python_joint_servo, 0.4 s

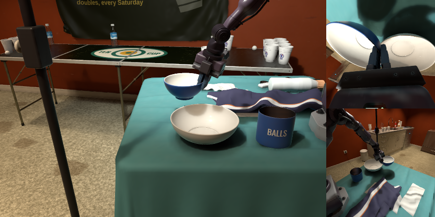R joints 4 41 10 97 -25 28 -54, 492 13 152, 29 -8 -95, -93 22 -30, 6. Camera 398 876 458, 24 -87 -42, -97 -26 -3
arm.servo_j([0.064, 0.710, 0.168, 1.687, -0.428, 0.496, -0.936])
arm.gripper.move(0.006)

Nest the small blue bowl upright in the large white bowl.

arm.servo_j([-0.213, 0.600, 0.067, 1.868, -0.470, 0.452, -0.645])
arm.gripper.move(0.000)
